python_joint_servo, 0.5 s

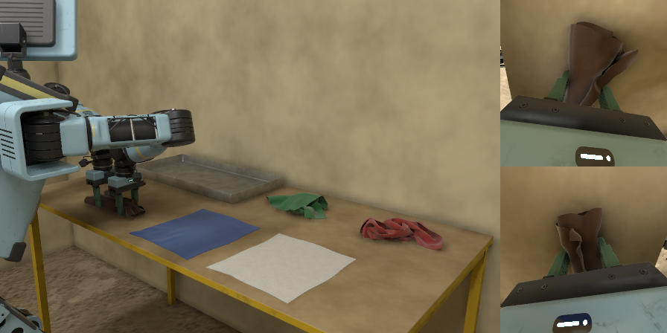R joints 118 23 -111 113 82 -70 -2, 403 -65 813, 0 0 -100, -100 -7 0, 50. L joints 122 19 -116 114 85 -65 9, 394 53 815, 0 -1 -100, 100 7 0, 50. Torso joints 404. Base. Camera -471 -1357 1366, 73 63 -26, 65 -76 1
right.servo_j([2.051, 0.394, -1.944, 1.976, 1.424, -1.229, -0.037])
right.gripper.move(0.050)
left.servo_j([2.138, 0.328, -2.033, 1.985, 1.477, -1.135, 0.160])
left.gripper.move(0.050)
torso.move(0.404)
base.move(0.000, 0.000, 0.000)

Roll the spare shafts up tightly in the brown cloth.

right.servo_j([2.055, 0.395, -1.940, 1.981, 1.426, -1.233, -0.035])
right.gripper.move(0.045)
left.servo_j([2.154, 0.324, -2.043, 1.989, 1.488, -1.123, 0.161])
left.gripper.move(0.045)
